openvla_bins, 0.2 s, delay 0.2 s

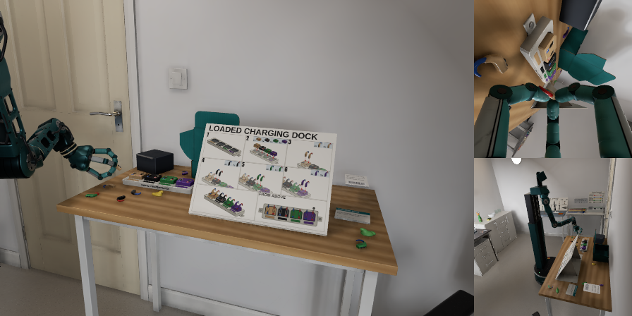R -441 30 1182, 89 26 37, 37 -89 -27, 8, tips 0 -13 136, 11 6 135, -9 5 135. Base. Camera 446, 3 -96 -27

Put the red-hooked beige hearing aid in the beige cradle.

137 126 135 155 164 157 0 128 128 128 129 129 129 128 128 129 128 128 128
